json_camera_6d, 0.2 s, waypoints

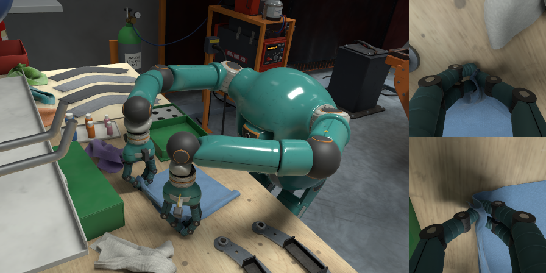R -188 134 987, -7 86 50, 78 -26 56, 0, tips 0 -7 144, 12 7 146, -12 8 146. L -59 225 850, -5 86 51, -99 -11 7, 0, tips 0 5 143, 12 -9 146, -12 -7 145. Base. Camera 654, 7 -86 -51
{"right": {"position": [-0.188, 0.134, 0.987], "rotation": [-0.618, -0.432, 0.657, 0.783, -0.263, 0.563], "gripper": 0.000, "thumb": [0.000, -0.007, 0.144], "index": [0.012, 0.007, 0.146], "middle": [-0.012, 0.008, 0.146]}, "left": {"position": [-0.059, 0.225, 0.850], "rotation": [-0.118, 0.504, -0.856, -0.992, -0.107, 0.073], "gripper": 0.000, "thumb": [0.000, 0.005, 0.143], "index": [0.012, -0.009, 0.146], "middle": [-0.012, -0.007, 0.145]}, "base": [0.000, 0.000, 0.000]}

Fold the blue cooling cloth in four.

{"right": {"position": [-0.188, 0.134, 0.987], "rotation": [-0.618, -0.432, 0.658, 0.783, -0.263, 0.563], "gripper": 0.000, "thumb": [0.000, 0.002, 0.140], "index": [0.012, 0.000, 0.143], "middle": [-0.012, 0.000, 0.143]}, "left": {"position": [-0.059, 0.225, 0.851], "rotation": [-0.118, 0.504, -0.856, -0.992, -0.107, 0.073], "gripper": 0.000, "thumb": [0.000, -0.002, 0.139], "index": [0.012, -0.001, 0.143], "middle": [-0.012, -0.002, 0.143]}, "base": [0.000, 0.000, 0.000]}
